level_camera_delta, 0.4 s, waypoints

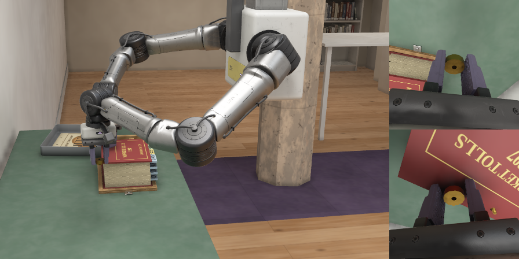R -290 602 1755, 0 100 0, 80 -1 -60, 33. L -267 555 1474, 0 100 0, -96 0 -27, 26. Base. Camera 1519, 1 30 95, 100 -2 0

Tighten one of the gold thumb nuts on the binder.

R500499500500497500467 L500500500500500500474 B500500500
